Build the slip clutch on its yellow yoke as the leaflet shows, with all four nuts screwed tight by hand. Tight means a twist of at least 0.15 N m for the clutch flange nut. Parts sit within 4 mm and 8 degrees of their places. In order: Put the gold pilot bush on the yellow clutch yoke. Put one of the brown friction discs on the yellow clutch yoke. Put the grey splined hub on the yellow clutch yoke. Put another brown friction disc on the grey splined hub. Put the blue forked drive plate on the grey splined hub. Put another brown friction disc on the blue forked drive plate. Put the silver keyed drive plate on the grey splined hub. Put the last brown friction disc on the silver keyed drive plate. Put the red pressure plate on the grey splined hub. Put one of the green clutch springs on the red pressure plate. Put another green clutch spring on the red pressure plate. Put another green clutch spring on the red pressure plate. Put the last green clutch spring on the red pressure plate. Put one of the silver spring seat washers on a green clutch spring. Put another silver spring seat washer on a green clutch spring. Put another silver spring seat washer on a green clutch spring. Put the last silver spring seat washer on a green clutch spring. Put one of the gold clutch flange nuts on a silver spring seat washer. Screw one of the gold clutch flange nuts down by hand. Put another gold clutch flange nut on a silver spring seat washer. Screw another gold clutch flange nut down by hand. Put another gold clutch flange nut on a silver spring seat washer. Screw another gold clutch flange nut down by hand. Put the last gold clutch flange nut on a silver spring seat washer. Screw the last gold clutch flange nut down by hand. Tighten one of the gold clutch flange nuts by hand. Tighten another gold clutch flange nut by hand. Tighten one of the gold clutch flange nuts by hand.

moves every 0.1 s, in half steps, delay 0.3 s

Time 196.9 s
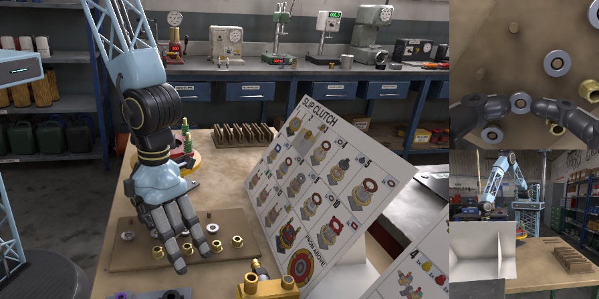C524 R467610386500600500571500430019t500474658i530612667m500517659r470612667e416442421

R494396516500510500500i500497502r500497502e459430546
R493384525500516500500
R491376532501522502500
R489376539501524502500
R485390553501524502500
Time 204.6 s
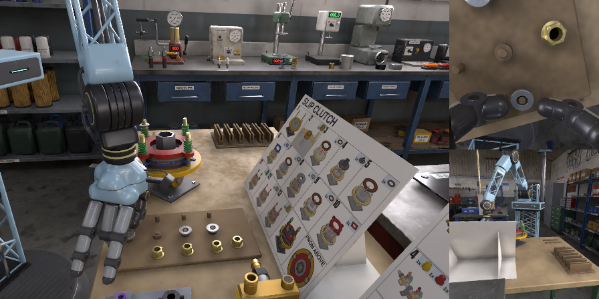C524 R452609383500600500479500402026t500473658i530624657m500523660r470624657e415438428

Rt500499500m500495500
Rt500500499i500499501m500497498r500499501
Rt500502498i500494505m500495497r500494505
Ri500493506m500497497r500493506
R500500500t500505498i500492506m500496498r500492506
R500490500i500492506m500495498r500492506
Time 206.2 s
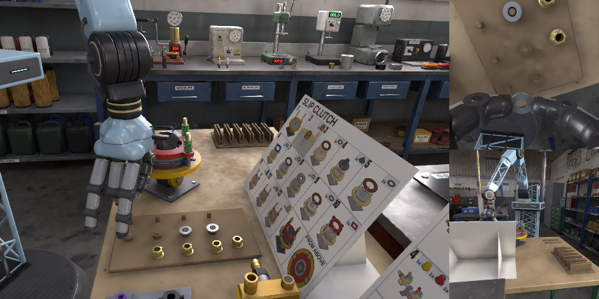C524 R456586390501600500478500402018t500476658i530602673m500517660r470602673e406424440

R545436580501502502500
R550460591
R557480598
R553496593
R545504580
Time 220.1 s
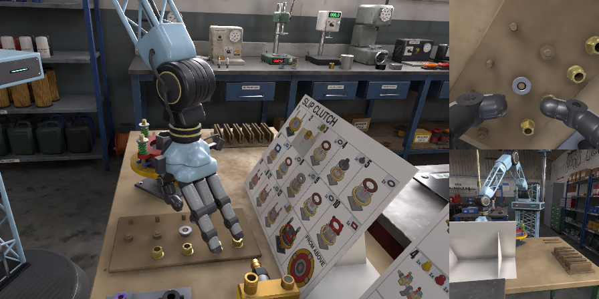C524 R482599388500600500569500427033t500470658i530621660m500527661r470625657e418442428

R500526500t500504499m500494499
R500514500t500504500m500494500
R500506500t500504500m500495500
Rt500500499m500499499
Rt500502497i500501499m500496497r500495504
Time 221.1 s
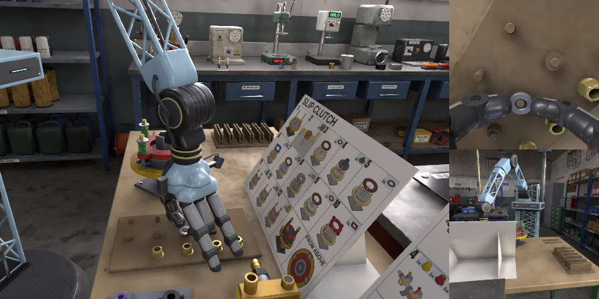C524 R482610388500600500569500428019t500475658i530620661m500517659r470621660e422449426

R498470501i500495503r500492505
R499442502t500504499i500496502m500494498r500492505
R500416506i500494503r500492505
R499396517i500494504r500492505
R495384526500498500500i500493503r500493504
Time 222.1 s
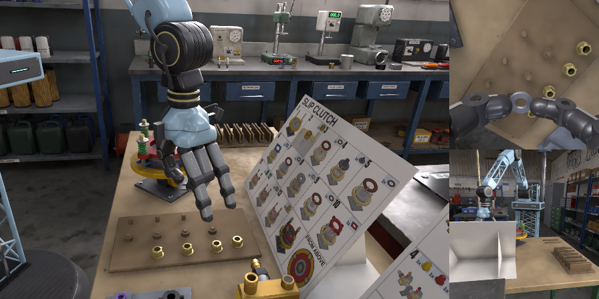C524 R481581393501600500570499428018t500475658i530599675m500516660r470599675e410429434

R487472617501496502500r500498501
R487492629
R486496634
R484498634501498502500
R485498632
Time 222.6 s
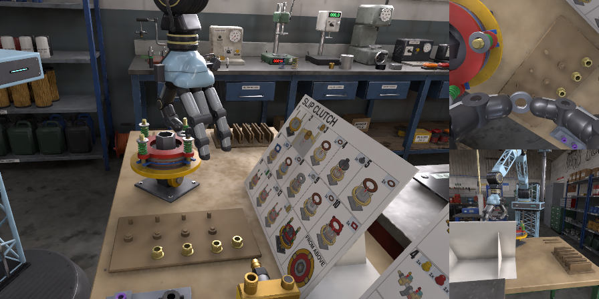C524 R479561414501600500571499430018t500475658i530595676m500516660r470597676e398415447

R486502621501498502500
R487504604501498502500e488498556
R490508572
R494508542
R498506515
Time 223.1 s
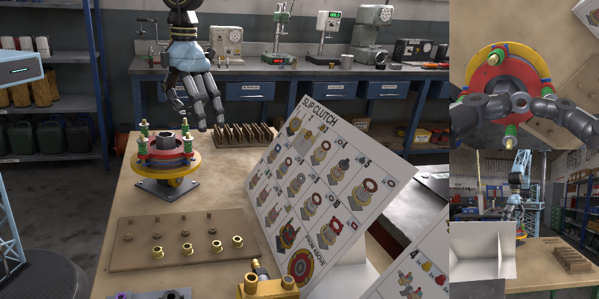C524 R476561448500600500572499431018t500475658i530595677m500516660r470595676e393411463

hold
hold
hold
R502504499
R502508499
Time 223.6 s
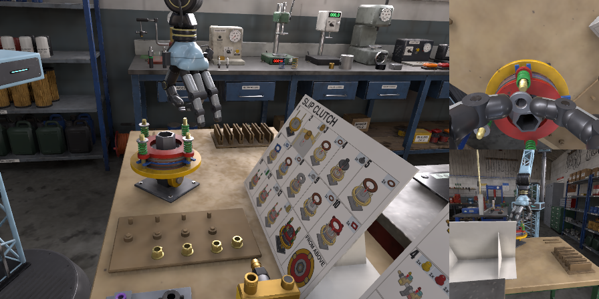C524 R474562458500600500573500431018t500475658i530595677m500516660r470595676e393412469

R504516499
R504520499
R502524501
R501524502
R500522500
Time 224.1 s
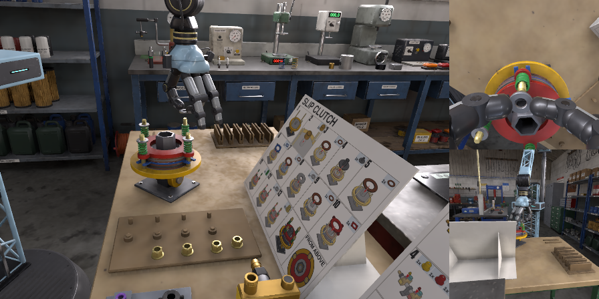C524 R475565458500600500573500431018t500475658i530595677m500516660r470595676e394413469

R499520498
R500518500499500498500
R500518500
R500512500
R499508498
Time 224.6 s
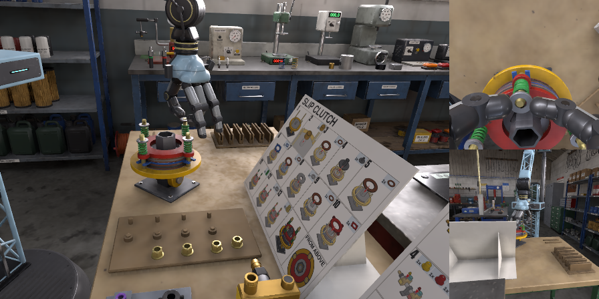C524 R475571458500600500573500431018t500475658i530595677m500516660r470595676e397416469

hold
R500500500
hold
R500500500
Rt500503499m500496498
R500498500t500501499m500498499
R500496500t500499500m500501500
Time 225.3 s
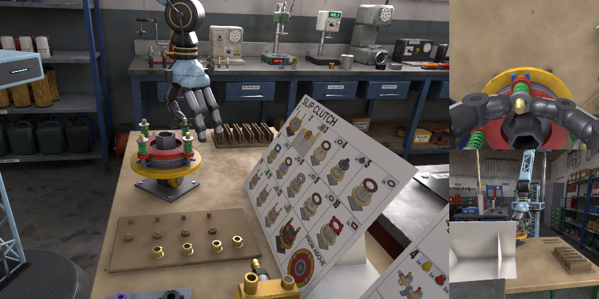C524 R475573458500600500573499431018t500475658i530595677m500516660r470595676e399417469

R500494500
R500492500t500498500m500502500
R500486500t500497500i500510495m500505500r500510495
R500480500t500495500i500517491m500509500r500517491
R499470498t500492501i500523486m500511500r500517490
R499466498t500490501i500519487m500512500r500516489
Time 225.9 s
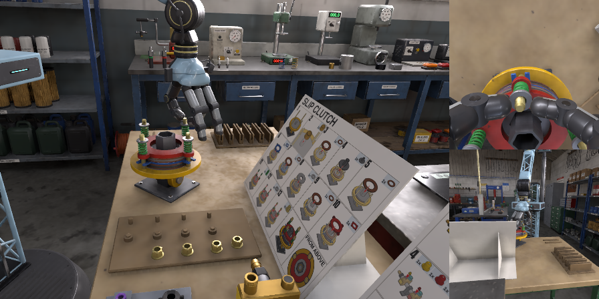C524 R475572458500600500573499431020t500474658i530595676m500517660r470595676e398417469

R500466500t500490504m500512502r500513490
R500474500t500493503i500507493m500508502r500511491
R498486501t500497501i500504496r500507494
Rt500500499
R500500500i500503498
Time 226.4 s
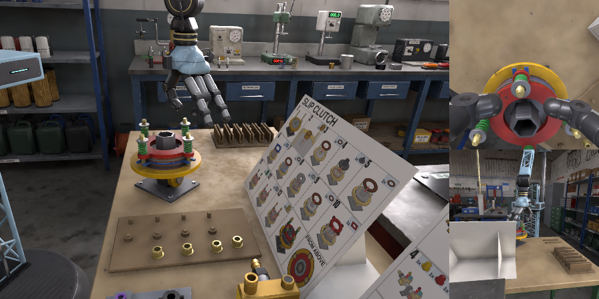C524 R475564458501600500573499431046t500463660i530621661m500533661r470619662e394413469

Rr500501499
hold
Rt500493507i500495505m500507506r500496504
Rt500477516i500486511m500524515r500485512
Rt500457517i500474517m500537516r500475517
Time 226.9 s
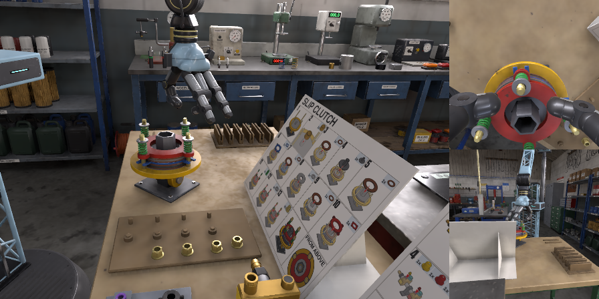C524 R475563458500600500573500431050t500462660i530625657m500535662r470624657e393412469

Rt500456510i500476515m500541510r500474516
Rt500469503i500479511r500479511
Rt500485499i500487506
Rt500492498m500509499
Ri500497501
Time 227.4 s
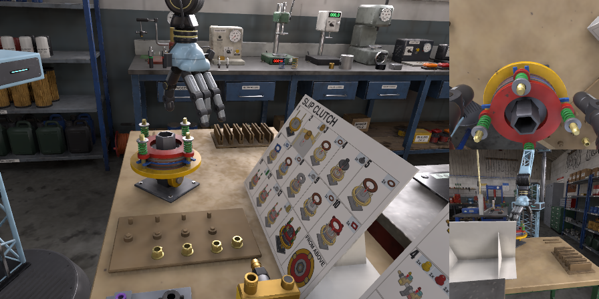C524 R475563458500600500573500431134t500420678i530600674m500578679r470600674e393412469

R499498498500498500500t500498498i500497500m500499499r500497500
R502490493500488500500t500503499i500495500m500492500r500494500
R507482483500474500500t500508500i500492500m500489500r500491500
R519476459500456500500t500510500i500490500m500490500r500490500
R531478430500438500500t500511500i500489500m500490500r500490500
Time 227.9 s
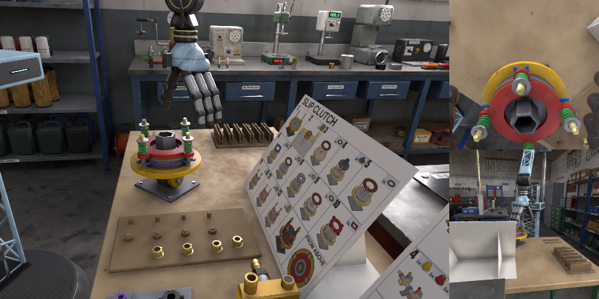C524 R475563458500600500574500432152t500409676i530589678m500587678r470589678e393412469

R541486408500426500500t500509500i500489500m500490500r500490500
R547496394502422501500t500507500i500490500m500490500r500489500
R549502391502422501500t500506500i500489500m500489500r500489500
R551506391500422500500t500506500i500489500m500489500r500489500
R547518394499420498500t500507500i500488500m500489500r500489500
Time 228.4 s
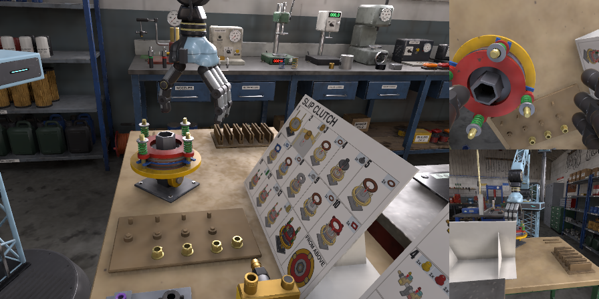C524 R482558443500600500597500476124t500423676i530573678m500571679r470574678e395412457

R546532396501418498500t500508500i500489500m500489500r500488500
R547552398501418498500t500509499i500488500m500489500r500488500
R544564403499418498500t500510500i500488500m500489500r500488500
R541572408499416498500t500510500i500488500m500489500r500488500
R541574408501416498500t500510500i500489500m500495500r500489500
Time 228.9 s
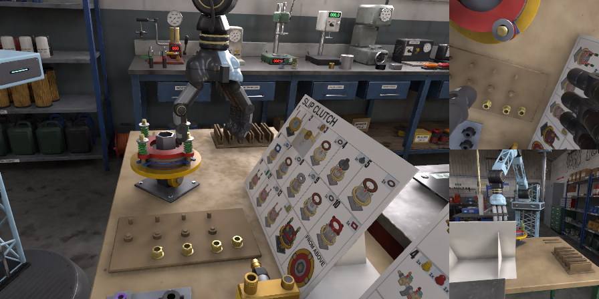C524 R495563415500600500588500547099t500432677i530557678m500555678r470557678e403422434

R541574408501420498500t500511500i500495500m500495500r500495500
R539574413499424498500t500510500i500496500m500496500r500496500
R532572432499438498500t500510500
R524570453499456496500t500510500
R511554476499476496500t500502499i500497499m500498499r500497499
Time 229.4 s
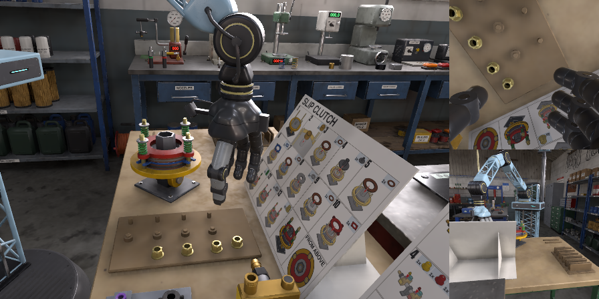C524 R506582390499600501533500594075t500445676i530543678m500544679r470543678e413443410

R504536493t500501500i500499500m500500499r500499500
R502518501t500502500
Rm500499500
R499502502500500500500t500506499i500498500m500498500r500498500
Rt500502500i500501500m500500501r500501500
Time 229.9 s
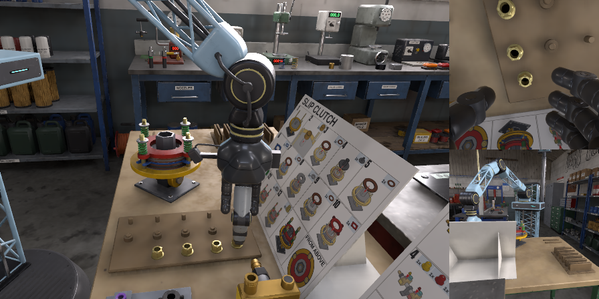C524 R510596382500600500505500600064t500453676i530540678m500540678r470540678e417459400

Ri500499500m500500501r500499500
R500506500t500503500i500496500m500497500r500496500
R498514501t500507500i500492500m500492500r500492500
R496526501t500510500i500489500m500489500r500489500
R497534503t500512500i500488500m500488500r500488500
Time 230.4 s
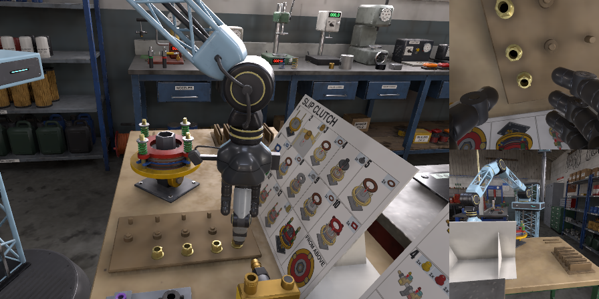C524 R510596382500600500505500600060t500457676i530540678m500540678r470540678e417460400

R499538502t500512500i500488500m500488500r500488500
R498534501t500512500i500488500m500488500r500488500
R498528499t500512500i500488500m500488500r500488500
R500518500t500512500i500495500m500494500r500495500
R500508500t500505500i500495500m500494500r500495500
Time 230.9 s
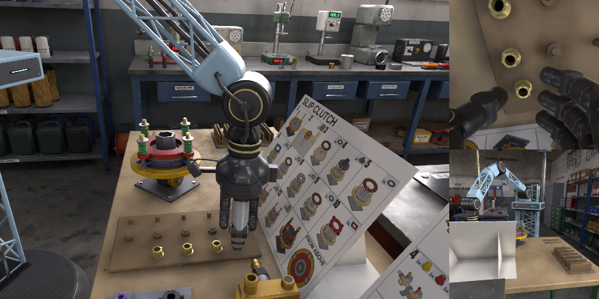C524 R509604382500600500505500600031t500470676i530525678m500525678r470525678e419464400

Rt500502499i500499499m500497499r500499499
R498502501500498500500t500508496i500495498m500492497r500494498
Rt500516493i500492497m500489496r500492497
Rt500517492i500492497m500488495r500492497
Rt500517493i500493498m500486495r500493498
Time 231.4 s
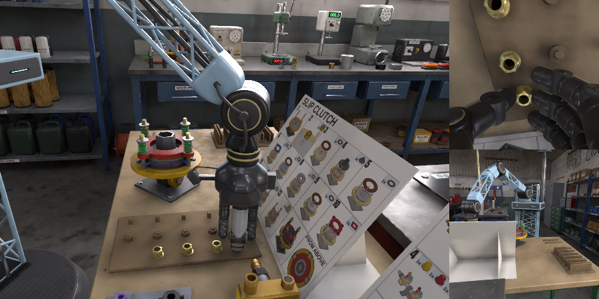C524 R509607382500600500505500600016t500479676i530516678m500518679r470516678e420466399

R500492500t500514495m500484495
R501476502t500512496m500483494
R497452505500498500500t500510496m500481493
R491428511500494500500t500509497m500484494
R475416526500486500500t500507498i500501501m500484495r500501501
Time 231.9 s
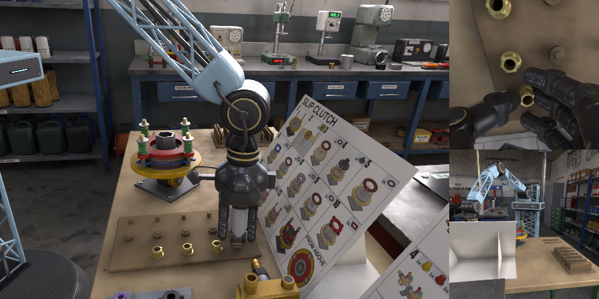C524 R509606382500600500504500600013t500485674i530506675m500521680r470506675e419466399

R459410546500478500500t500506498m500485495r500502501
R448410562500470500500t500505498i500502501
R440408570501464502500t500504499i500502501m500487496r500502501
R436410573501462502500i500502501r500502501
R435410574501460502500t500504499i500502501r500502501
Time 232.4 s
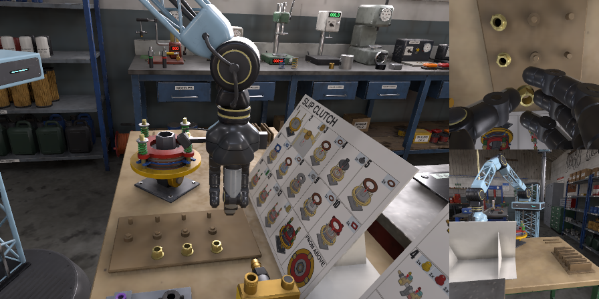C524 R503587389501600500492500600013t500484675i530507675m500520680r470507675e413450402

R433416576501460502500t500504499r500502501e438416531
R432424579501462502500t500503498i500502500m500489496e439422533
R427444585501462502500t500503499r500502501e443434532
R420462589501462504500t500503499i500502501e447444531
R416480596501462504500t500505499i500501501m500489496r500501500
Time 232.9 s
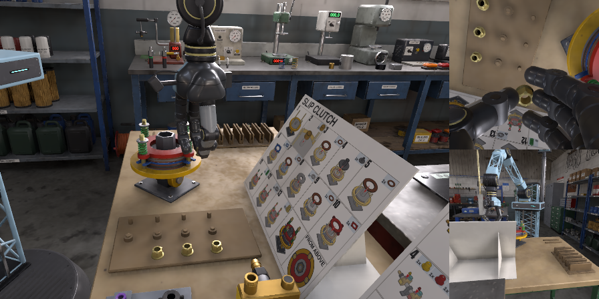C524 R486565408501600499459501591014t500482676i530509676m500519680r470509677e397425409

R415488599501462502500t500507498i500499500m500488496r500500499
R414492601501460502500m500489496
R413492599501462502500
R421496591502464501500t500506498
R431500581502468501500
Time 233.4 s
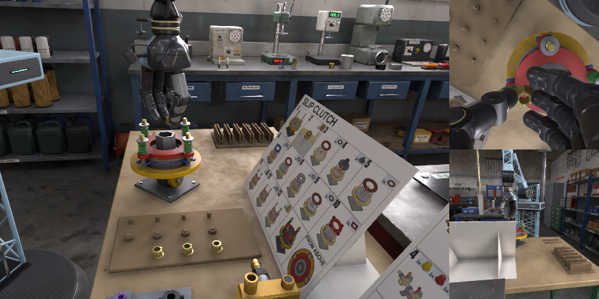C524 R466557433501600499431501572014t500480676i530510677m500518679r470510677e383410418

R448506557501478502500
R469508536501486502500
R488506516
R497502503
hold
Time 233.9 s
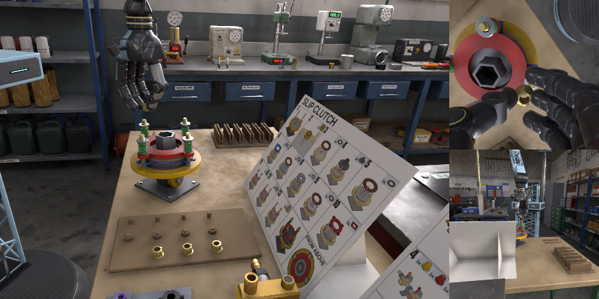C524 R448557453501600499414501551014t500480676i530510677m500518679r470510676e374402426

hold
R500504500
R498510501
R497518503
R497522503
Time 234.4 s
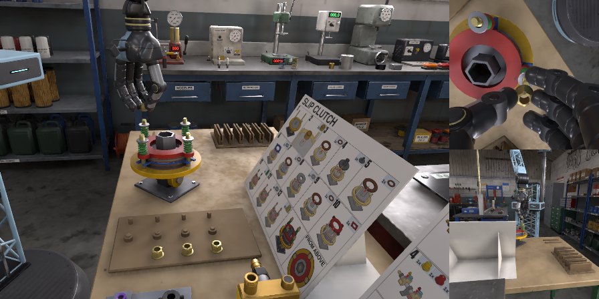C524 R448557454500600500413500550014t500480676i530510677m500518679r470510676e375402427

R498526501
R498524501
R498522501
R498518501
R500514500
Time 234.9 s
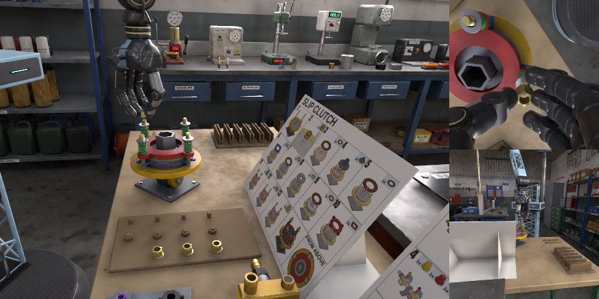C524 R447563454500600500413500550014t500480676i530510677m500518679r470510676e378404426

R500508500
R500504500
hold
hold
R500502500500522500500
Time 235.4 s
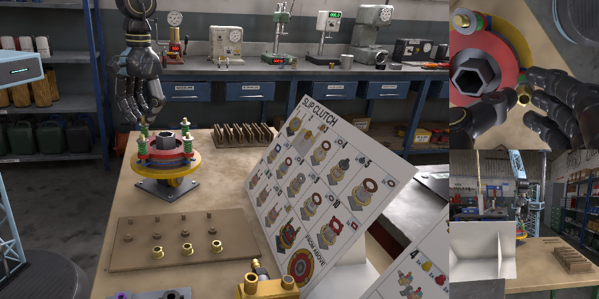C524 R447566454500600500413500550014t500480676i530510677m500518679r470510676e381406426

R502502499500550500500
R502502499500578500500
R501502498500598500500
R501502498500610500500
R501502496500612500500
R499502496500612500500
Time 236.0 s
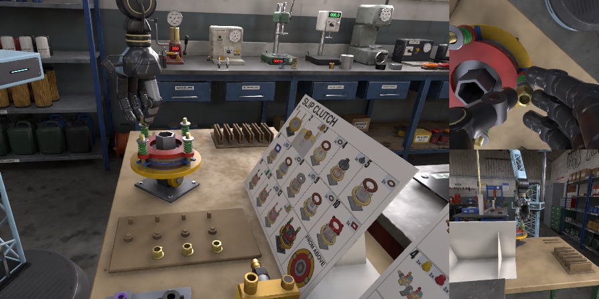C524 R447566454500600500433500574014t500480676i530510677m500518679r470510676e381405430

R499502498500612500500
R499502498500612500500
R498502499499612502500
R498502499499612502500
R498502499498612501500e502498554
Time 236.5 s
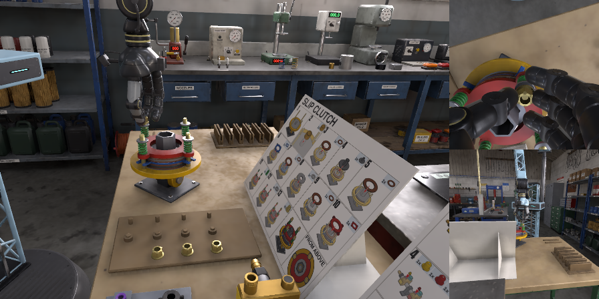C524 R447567454500600501525499597014t500481676i530510677m500519679r470510676e380403441

R498502499498610501500
R496502501500610500500
R498502501501612502500
R496502501499610502500
R497504503499608502500
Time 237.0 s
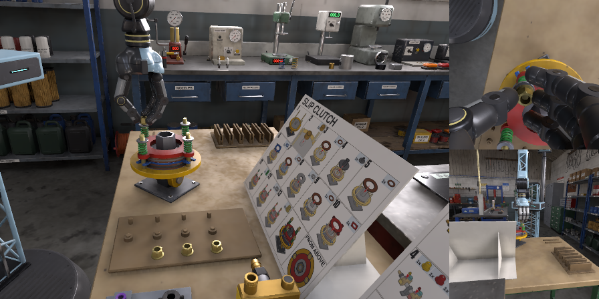C524 R447566454500600500595500533014t500481676i530510677m500519679r470510676e380402453

R497502503498608501500
R499502502499606502500
R499504502501606502500e503510553
R499504502501606502500
R499502502498606501500
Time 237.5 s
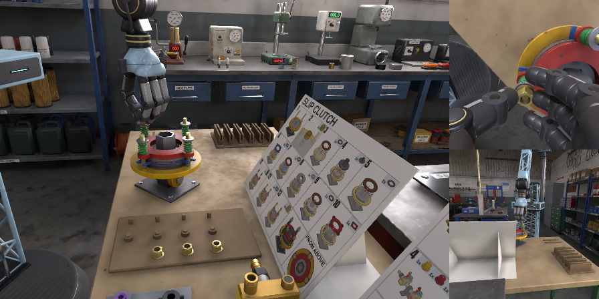C524 R447566454500600500580500440014t500481676i530510677m500519679r470510676e380403465

R499504502499606502500
R499504504501608502500
R501504502501608502500
R501504502498606501500
R501504504498606501500
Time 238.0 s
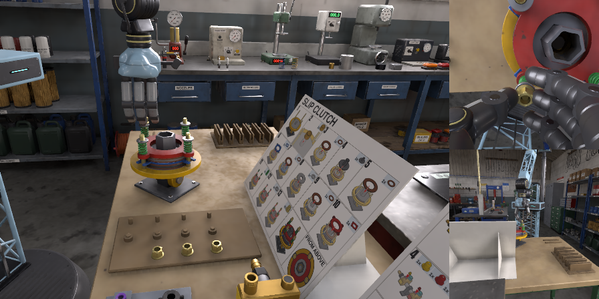C524 R447567454500600500498500400014t500481676i530510677m500519679r470510676e381405477

R501504502499606502500
R501504502501600502500
R501504504500564500500m500487496r500499500
R501502504500526500500
hold
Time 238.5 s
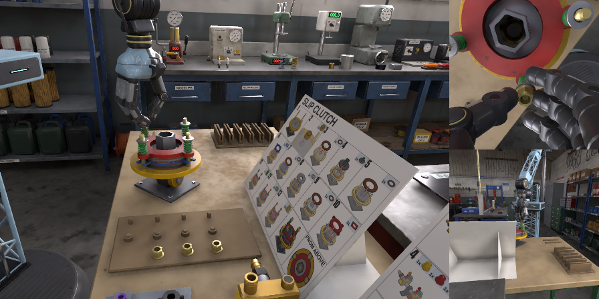C524 R447567454500600500418500443014t500481676i530510677m500519679r470510676e382409490

hold
R500500500
hold
hold
hold
